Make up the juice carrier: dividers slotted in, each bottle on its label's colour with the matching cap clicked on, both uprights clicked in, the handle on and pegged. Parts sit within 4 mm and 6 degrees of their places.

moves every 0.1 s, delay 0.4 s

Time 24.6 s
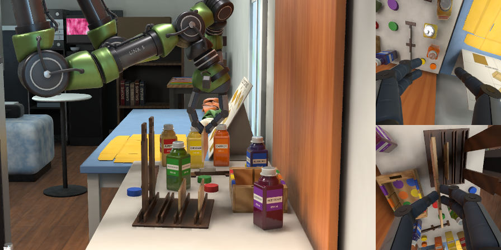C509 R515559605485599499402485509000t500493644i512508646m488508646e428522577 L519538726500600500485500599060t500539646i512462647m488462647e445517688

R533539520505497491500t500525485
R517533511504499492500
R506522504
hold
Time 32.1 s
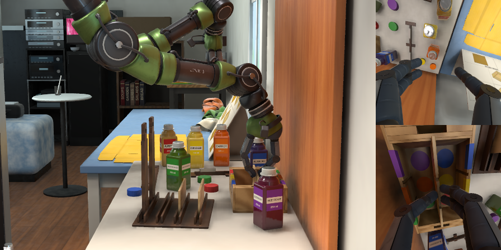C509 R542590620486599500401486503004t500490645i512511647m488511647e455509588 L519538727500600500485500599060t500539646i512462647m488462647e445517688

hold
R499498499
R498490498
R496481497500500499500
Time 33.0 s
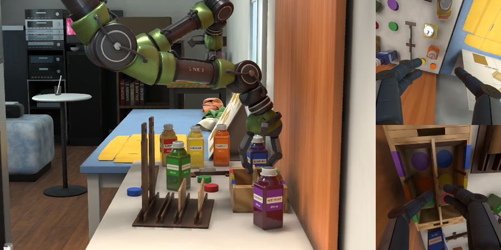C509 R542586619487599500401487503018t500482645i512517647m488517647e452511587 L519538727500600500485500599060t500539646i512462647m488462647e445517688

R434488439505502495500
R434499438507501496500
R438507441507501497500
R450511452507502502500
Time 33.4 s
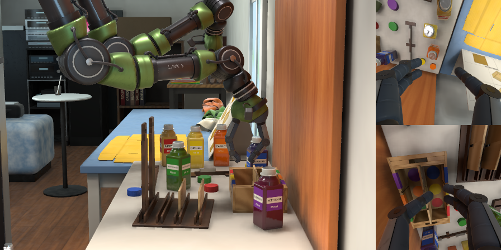C509 R529576607492600499400492505018t500482645i512517647m488517647e434520578 L519538727500600500485500599060t500539646i512462647m488462647e445517688

R464511465507504506500
R479510479507504508500
R490509489507503506500
R496507495505502504500
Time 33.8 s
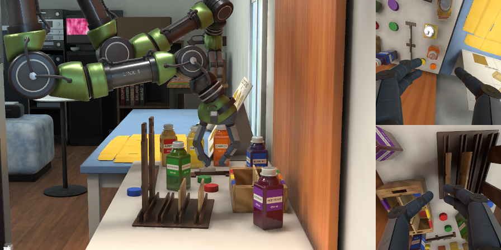C509 R510577589495600507400495506018t500482645i512517647m488517647e410525569 L519538726500600500485500599060t500539646i512462647m488462647e445517688

hold
hold
hold
hold
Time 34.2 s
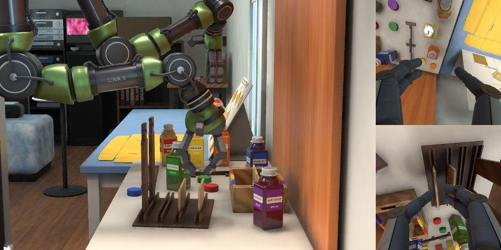C509 R505580584489598515401488509018t500482645i512517647m488517647e407525569 L519538726500600500485500599060t500539646i512462647m488462647e445517688

hold
R500509500
R500518501
R500526501
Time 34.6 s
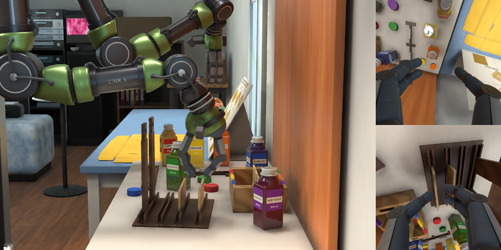C509 R505581584488598516401487509018t500482645i512517647m488517647e408525569 L519538726500600500485500599060t500539646i512462647m488462647e445517688

R500527500
R499523500
R499516500
R499509500
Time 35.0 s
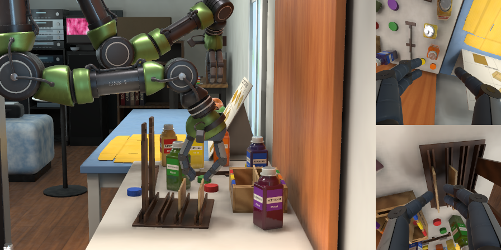C509 R505585584488598516401486509018t500482645i512517647m488517647e408525569 L519538726500600500485500599060t500539646i512462647m488462647e445517688

hold
hold
hold
hold
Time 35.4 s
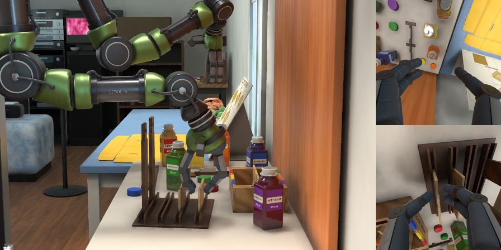C509 R505591584488598516401487509018t500482645i512517647m488517647e408525569 L519538726500600500485500599060t500539646i512462647m488462647e445517688

Rt500504501i500494500m500494500
Rt500504501
Rt500505500i500494500m500494500
Rt500506499i500494499m500494499
Rt500506500i500494500m500494500
Rt500505500i500494500m500494500
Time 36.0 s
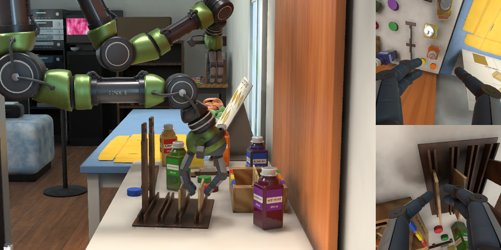C509 R505591584488598516401487509014t500484646i512515647m488515647e409525569 L519538726500600500485500599060t500539646i512462647m488462647e445517688

Rt500501499i500499499m500499499
Rt500512493i500491495m500491495
Rt500523486i500483490m500483490
Rt500529481i500477487m500477487
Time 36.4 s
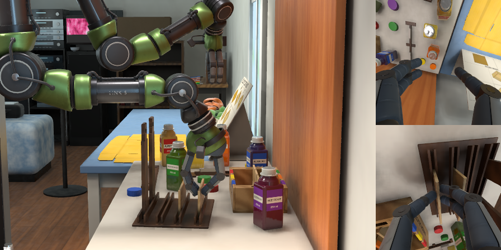C509 R505591584488598516401487509002t500489646i512509647m488509647e408525569 L519538726500600500485500599060t500539646i512462647m488462647e445517688

R499495499t500527483i500478488
R499485499
R499474500501503500500
R500464500501508499500
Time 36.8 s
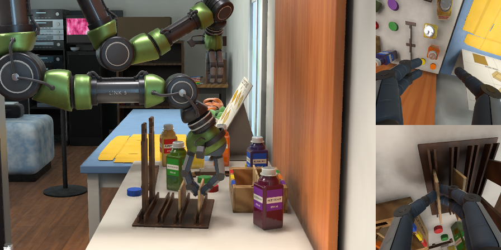C509 R505591584488598515401487509000t500491644i512507646m488507646e408525569 L519538726500600500485500599060t500539646i512462647m488462647e445517688

R503460503502517499500
R508461509502525499500
R515464517502532500500
R523469526501536501500
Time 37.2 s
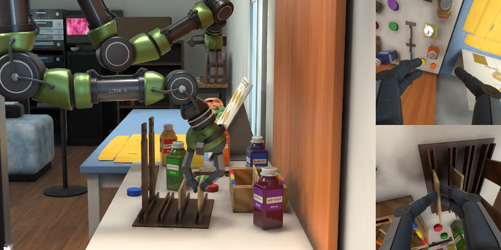C509 R505587584488598516401487510000t500492644i512507646m488507646e408525569 L519538726500600500485500599060t500539646i512462647m488462647e445517688

R530474535500538502500
R536478544499539503500
R541482551498539503500
R544484558497538503500
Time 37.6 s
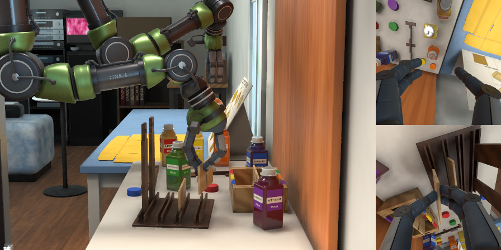C509 R508575587494598520407487535000t500492644i512507646m488507646e411525569 L519538726500600500485500599060t500539646i512462647m488462647e445517688

R544486562496538503500
R541488564496538503500
R534492559497539503500
R524497550498539501500
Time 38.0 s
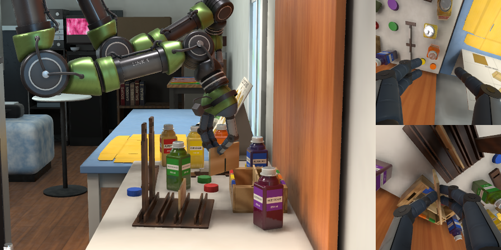C509 R519569600499598520429485569000t500492644i512507646m488507646e428522576 L519538726500600500485500599060t500539646i512462647m488462647e445517688

R514503537500537499500
R506509522501534496500
R502513510501527495500
R499517503501517495500
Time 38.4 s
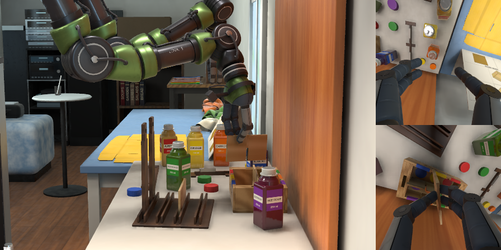C509 R532566620503599516463486592000t500492644i512507646m488507646e448512590 L519538727500600500485500599060t500539646i512462647m488462647e445517688

R499515501501509497500t500525485i500477488m500477487
hold
hold
hold
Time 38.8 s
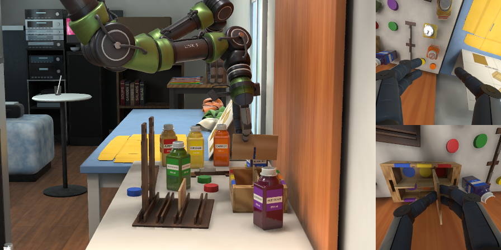C509 R535569627511598514496487599000t500492644i512507646m488507646e452509594 L519538727500600500485500599060t500539646i512462647m488462647e445517688

hold
hold
hold
hold
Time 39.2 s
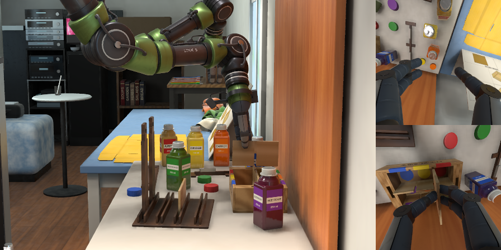C509 R535572628514598514501486599000t500492644i512507646m488507646e452509594 L519538727500600500485500599060t500539646i512462647m488462647e445517688

R500499498
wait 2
R499500498500500499500
R497502498500500497500
R496505498500501495500
R496505499500501495500
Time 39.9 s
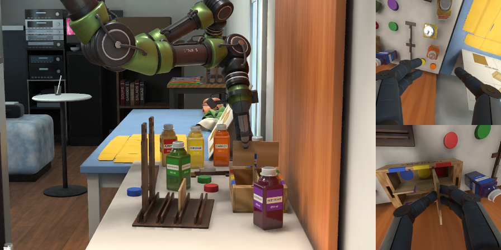C509 R535572627514598514501486599000t500492644i512507646m488507646e452509594 L519538727500600500485500599060t500539646i512462647m488462647e445517688

R497505500
R498504500500500498500
R499503498
R499503498
R499503498
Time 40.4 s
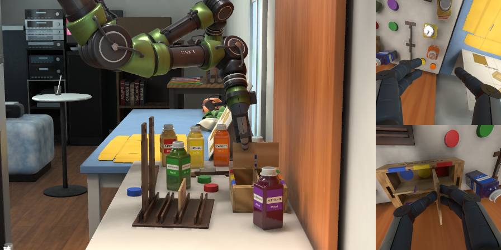C509 R534574627518597513501486599000t500492644i512507646m488507646e449511594 L519538727500600500485500599060t500539646i512462647m488462647e445517688

R499503499
R500504499
R500504500
R500504501
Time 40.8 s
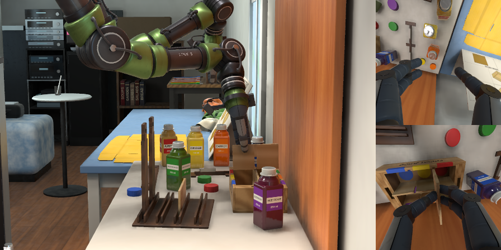C509 R534575627519597513501486599000t500492644i512507646m488507646e449511593 L519538727500600500485500599060t500539646i512462647m488462647e445517688

hold
R499502500
R499501498
R499501496500499499500
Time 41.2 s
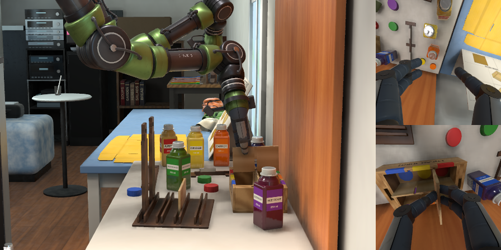C509 R535577627519597513501486599000t500492644i512507646m488507646e450510594 L519538727500600500485500599060t500539646i512462647m488462647e445517688

hold
R498500498
R498500500500501500500
R498500501
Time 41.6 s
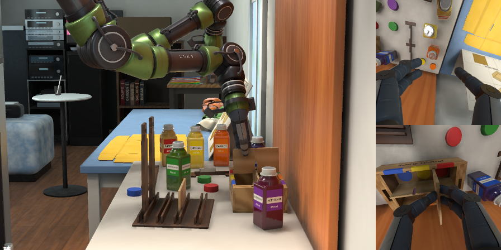C509 R535577627519597513501486599000t500492644i512507646m488507646e450510594 L519538727500600500485500599060t500539646i512462647m488462647e445517688

hold
R499500499t500525486i500477487m500476487
R498500499
R497501498
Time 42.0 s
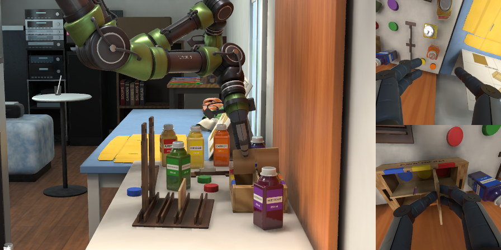C509 R535578627520597513500486599000t500492644i512507646m488507646e449511594 L519538727500600500485500599060t500539646i512462647m488462647e445517688

R497501499500499501500
R498501499500498501500
hold
R499500499500500501500
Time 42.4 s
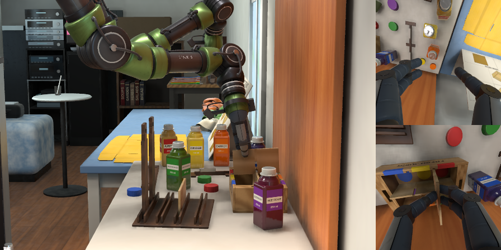C509 R535578627519597513501486599000t500492644i512507646m488507646e449511594 L519538727500600500485500599060t500539646i512462647m488462647e445517688

R499499499500501501500
R499500498500503502500
hold
R499500498
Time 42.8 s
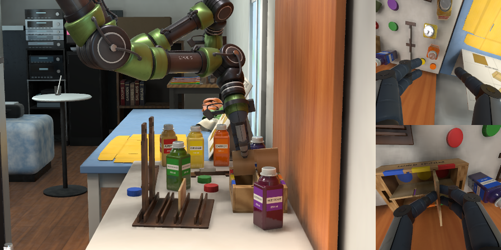C509 R534578627519597513499486599000t500491644i512507646m488507646e450510594 L519538727500600500485500599060t500539646i512462647m488462647e445517688

R499500499500499501500
R499500499500497501500
R500500499
R499500499500499501500
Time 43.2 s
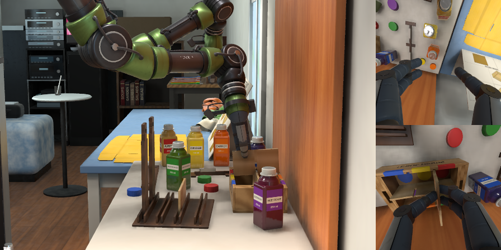C509 R535579627517598513502486599000t500491644i512507646m488507646e451510594 L519538727500600500485500599060t500539646i512462647m488462647e445517688

R499500499501501501500
R500500498501503501500
hold
R501501499500501501500
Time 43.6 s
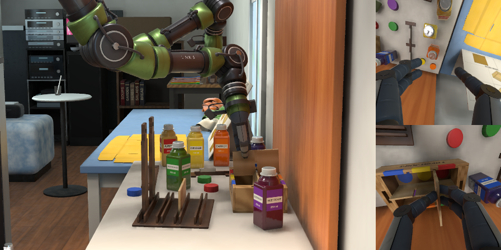C509 R535579627516598513500487599000t500491644i512507646m488507646e451510594 L519538727500600500485500599060t500539646i512462647m488462647e445517688

R500502499500499501500
hold
R500501499
R500500499
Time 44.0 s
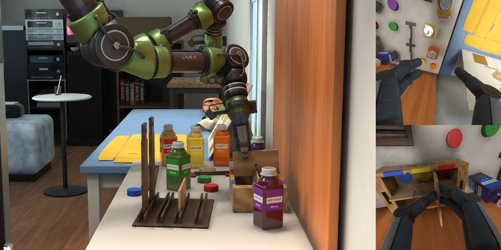C509 R535579627516598514502486599000t500491644i512507646m488507646e452509594 L519538727500600500485500599060t500539646i512462647m488462647e445517688

hold
hold
R499494498
R499489498
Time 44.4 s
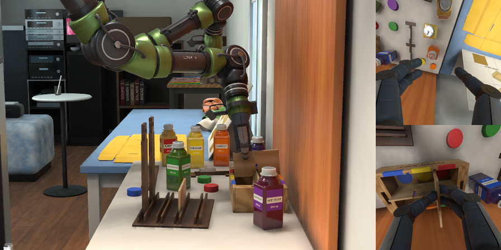C509 R535579627515598514501486599000t500491644i512507646m488507646e452509594 L519538727500600500485500599060t500539646i512462647m488462647e445517688

R499484498
R499483498
R499483499
R499487499
R499491499
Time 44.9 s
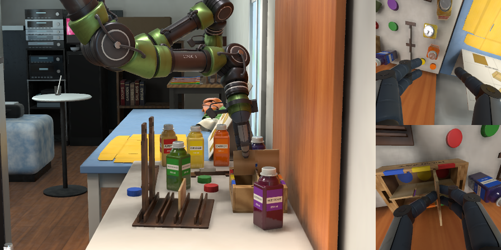C509 R535577627515598514501486599000t500491644i512507646m488507646e452509594 L519538727500600500485500599060t500539646i512462647m488462647e445517688

hold
hold
hold
hold
